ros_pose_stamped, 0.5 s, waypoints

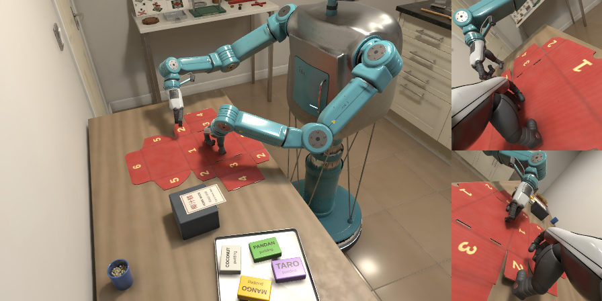R 606 -179 38, 4 11 -99, 31 94 12, 28, tips 16 17 107, 16 76 108, 6 44 74. L 538 -8 -1, 1 -1 -100, -19 98 -1, 28, tips 16 -17 106, 16 -76 107, 6 -44 75. Base. Camera 897 910 769, -31 -72 -62, -90 44 -6
right_pose: {position: {x: 0.6058, y: -0.1787, z: 0.0380}, orientation: {x: 0.158, y: 0.986, z: 0.059, w: 0.011}}
right_gripper: {position: 0.0283}
right_thumb: {thumb_x: 0.0161, thumb_y: 0.0168, thumb_z: 0.1066}
right_index: {index_x: 0.0160, index_y: 0.0765, index_z: 0.1076}
right_middle: {middle_x: 0.0062, middle_y: 0.0437, middle_z: 0.0742}
left_pose: {position: {x: 0.5379, y: -0.0081, z: -0.0011}, orientation: {x: -0.093, y: 0.996, z: -0.004, w: 0.006}}
left_gripper: {position: 0.0279}
left_thumb: {thumb_x: 0.0160, thumb_y: -0.0172, thumb_z: 0.1064}
left_index: {index_x: 0.0161, index_y: -0.0764, index_z: 0.1073}
left_middle: {middle_x: 0.0065, middle_y: -0.0437, middle_z: 0.0746}
base: {forward: 0.0000, left: 0.0000, turn_left: 0.000}

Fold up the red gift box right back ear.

right_pose: {position: {x: 0.6064, y: -0.1926, z: -0.0014}, orientation: {x: 0.159, y: 0.985, z: 0.060, w: 0.010}}
right_thumb: {thumb_x: 0.0164, thumb_y: 0.0166, thumb_z: 0.1063}
right_index: {index_x: 0.0155, index_y: 0.0767, index_z: 0.1073}
right_middle: {middle_x: 0.0064, middle_y: 0.0437, middle_z: 0.0748}
left_pose: {position: {x: 0.5372, y: -0.0076, z: -0.0116}, orientation: {x: -0.094, y: 0.996, z: -0.001, w: 0.002}}
left_gripper: {position: 0.0305}
left_thumb: {thumb_x: 0.0167, thumb_y: -0.0156, thumb_z: 0.1072}
left_index: {index_x: 0.0152, index_y: -0.0802, index_z: 0.1092}
left_middle: {middle_x: 0.0065, middle_y: -0.0437, middle_z: 0.0747}
